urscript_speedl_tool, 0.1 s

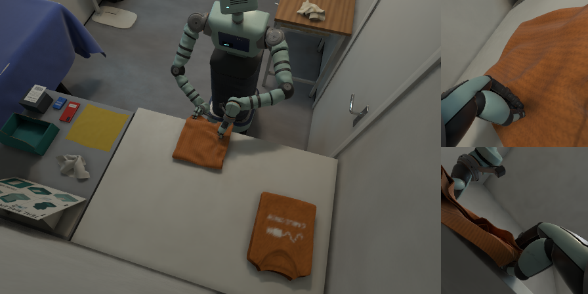R -139 1313 791, -31 -15 -94, 4 -99 14, 12, tips 13 23 104, 18 48 105, 4 48 105. L 18 1295 674, 0 100 0, 50 1 87, 0, tips 13 -34 104, 17 -44 105, 4 -45 104. Base. Camera 1315, 1 91 42, 100 -1 0

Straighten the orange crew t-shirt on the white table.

speedl(in_tool([-0.003, 0.003, 0.000, 0.03, 0.00, -0.03]), a=5) # right
rq_move(222) # right
set_thumb([0.002, 0.025, -0.005]) # right
set_index([0.000, -0.013, -0.005]) # right
set_middle([0.000, -0.010, -0.003]) # right
speedl(in_tool([0.000, 0.000, 0.000, 0.00, 0.00, 0.00]), a=5) # left
rq_move(255) # left
set_thumb([0.000, 0.000, 0.000]) # left
set_index([0.000, 0.000, 0.000]) # left
set_middle([0.000, 0.000, 0.000]) # left
set_base([0.000, 0.000, 0.00])
